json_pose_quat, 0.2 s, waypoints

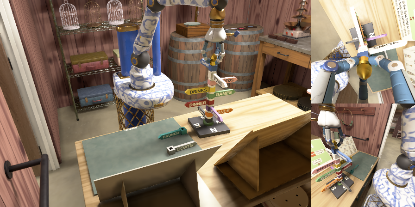R 458 226 371, 0 1 -100, 59 -81 -1, 25, tips 0 -18 146, 18 11 147, -19 12 146. Base. Camera 1335 -412 731, -82 32 -48, 38 92 -4
{"arm": {"position": [0.458, 0.226, 0.371], "rotation": [0.003, -0.950, -0.311, 0.001], "gripper": 0.025, "thumb": [0.000, -0.018, 0.146], "index": [0.018, 0.011, 0.147], "middle": [-0.019, 0.012, 0.146]}, "base": [0.000, 0.000, 0.000]}

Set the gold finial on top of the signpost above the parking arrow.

{"arm": {"position": [0.459, 0.223, 0.370], "rotation": [0.002, -0.986, 0.166, 0.002], "gripper": 0.010, "thumb": [0.000, -0.009, 0.142], "index": [-0.004, 0.006, 0.137], "middle": [0.002, 0.004, 0.135]}, "base": [0.001, -0.001, 0.000]}
